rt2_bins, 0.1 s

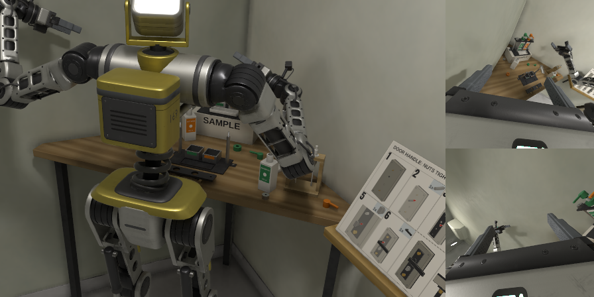R 500 -94 368, 32 90 31, 79 -7 -61, 110. L 347 454 447, 62 -65 -44, -61 -75 25, 110. Base. Camera -1036 -500 848, 85 26 -45, 31 -95 5

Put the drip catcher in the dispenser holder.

0 131 127 127 135 139 122 93 128 128 128 128 128 128 0 128 128 128
